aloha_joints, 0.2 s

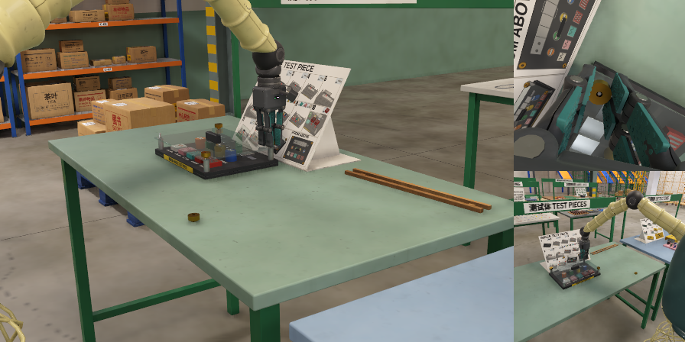R joints 120 -7 2 72 3 -48 98, 913 -122 79, 0 0 -100, -100 5 0, 21. Torso joints 681. Base. Camera -302 -1289 466, 68 68 -27, 70 -71 -3
[2.096, -0.119, 0.034, 1.259, 0.045, -0.834, 1.709, 0.19, 0.681, 0.000, 0.000, 0.000]

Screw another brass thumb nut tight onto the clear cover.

[2.093, -0.187, -0.060, 1.255, 0.185, -0.845, 2.139, 0.00, 0.681, 0.000, 0.000, -0.001]
